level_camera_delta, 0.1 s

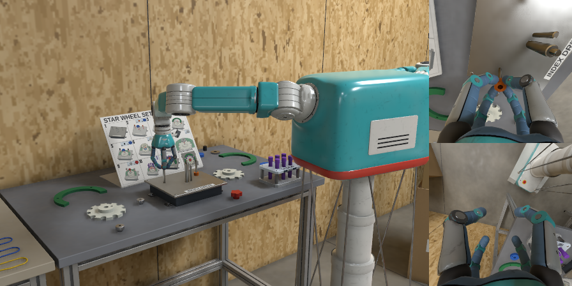R 577 450 1871, 0 100 0, -99 0 -15, 66, tips 0 -40 123, 39 0 123, 0 39 123, -39 0 123. L -193 525 1661, 1 100 0, 98 -1 18, 14, tips 0 13 122, 13 0 122, 0 -14 122, -14 0 122. Base. Camera 1494, 0 25 97, 100 0 0

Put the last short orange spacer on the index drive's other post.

R500500500500500500501t500499500i500500500m500500500r500500500 L500517500500500500486t500487493i480500488m500520488r520500488
